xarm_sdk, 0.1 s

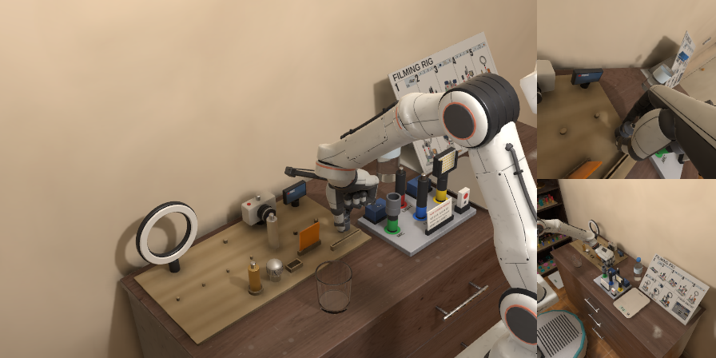R 651 -97 835, 0 0 -100, 51 -86 0, 12, tips 21 42 176, 22 89 178, 9 62 94, -14 58 83, -30 58 76. Base. Camera -320 829 1862, 67 -49 -55, -62 -78 -7
arm.set_servo_cartesian([651.3, -97.1, 835.1, -179.8, -0.1, 30.5])
arm.set_gripper_position(75)
arm.move_thumb(21.2, 42.3, 176.2)
arm.move_index(21.8, 89.4, 177.5)
arm.move_middle(9.4, 61.8, 93.8)
arm.move_ring(-13.7, 57.8, 83.4)
arm.move_little(-30.3, 57.7, 75.6)
base.move(0.0, 0.0, 0.0)

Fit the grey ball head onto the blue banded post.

arm.set_servo_cartesian([651.5, -97.6, 849.2, -179.8, -0.1, 30.4])
arm.set_gripper_position(0)
arm.move_thumb(23.6, 62.0, 170.4)
arm.move_index(24.9, 71.0, 171.9)
arm.move_middle(9.4, 62.8, 89.8)
arm.move_ring(-13.8, 58.6, 80.7)
arm.move_little(-30.3, 58.7, 72.6)
